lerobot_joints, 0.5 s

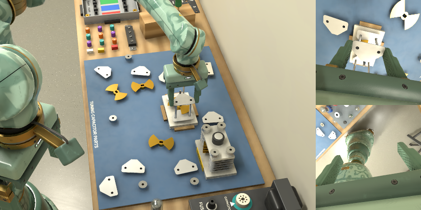R joints 137 47 -102 106 -101 127 -165, 385 -221 1308, -1 0 -100, 0 -100 0, 110. L joints 80 55 -91 94 109 -93 5, 476 325 969, 0 0 -100, -89 -46 0, 61. Torso joints 409. Base. Camera 663 -512 1864, -20 65 -73, 95 30 0
{"right_j1.pos": 136.8, "right_j2.pos": 46.6, "right_j3.pos": -101.8, "right_j4.pos": 105.7, "right_j5.pos": -101.2, "right_j6.pos": 126.6, "right_j7.pos": -165.5, "right_grip.pos": 100, "left_j1.pos": 80.4, "left_j2.pos": 55.5, "left_j3.pos": -91.1, "left_j4.pos": 93.9, "left_j5.pos": 109.3, "left_j6.pos": -93.3, "left_j7.pos": 5.0, "left_grip.pos": 56, "t1.pos": 408.8, "forward.pos": 0.0, "left.pos": 0.0, "turn_left.pos": 0.0}

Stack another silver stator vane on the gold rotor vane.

{"right_j1.pos": 136.8, "right_j2.pos": 46.6, "right_j3.pos": -101.8, "right_j4.pos": 105.7, "right_j5.pos": -101.2, "right_j6.pos": 126.6, "right_j7.pos": -165.5, "right_grip.pos": 100, "left_j1.pos": 79.7, "left_j2.pos": 55.3, "left_j3.pos": -91.2, "left_j4.pos": 93.7, "left_j5.pos": 108.5, "left_j6.pos": -92.6, "left_j7.pos": 4.8, "left_grip.pos": 47, "t1.pos": 408.8, "forward.pos": 0.0, "left.pos": 0.0, "turn_left.pos": 0.0}
